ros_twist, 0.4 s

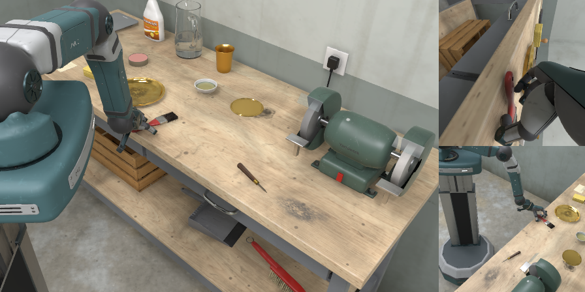R 195 633 2, 60 43 -67, -55 84 5, 29, tips 15 16 107, 16 77 108, 6 43 74. Camera 334 -556 856, 6 78 -62, 100 -5 3

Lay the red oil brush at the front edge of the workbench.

twist: {linear: {x: -0.001, y: -0.002, z: 0.015}, angular: {x: 0.00, y: 0.00, z: 0.00}}
gripper: {position: 0.030}
thumb: {thumb_x: 0.000, thumb_y: 0.000, thumb_z: 0.000}
index: {index_x: 0.000, index_y: 0.000, index_z: 0.000}
middle: {middle_x: 0.000, middle_y: 0.000, middle_z: 0.000}
